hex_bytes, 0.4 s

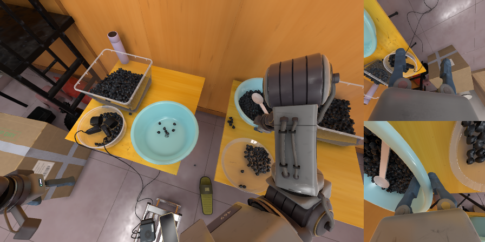R 359 587 237, 12 96 24, -40 27 -88, 14. L -340 401 -21, 0 100 0, -85 0 -52, 72. Base. Head -32 66. Camera 665, 0 91 41, 100 0 0

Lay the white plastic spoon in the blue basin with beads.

7FA795825800800800FFF800800800800800800000800800800800800
